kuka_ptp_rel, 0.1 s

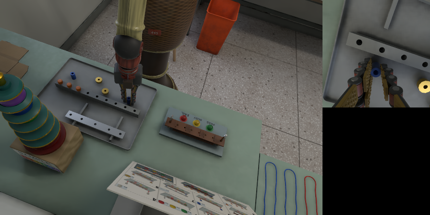R joints 8 29 44 87 0 20 -14, 545 -70 35, -1 0 -100, 9 -100 0, 15. Torso joints 340. Base. Camera 1016 -1 743, -53 8 -84, -6 99 13

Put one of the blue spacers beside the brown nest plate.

PTP_REL {A1 0.03, A2 -1.27, A3 -0.43, A4 0.73, A5 -0.08, A6 1.01, A7 -0.45}
GRIP(0.4)
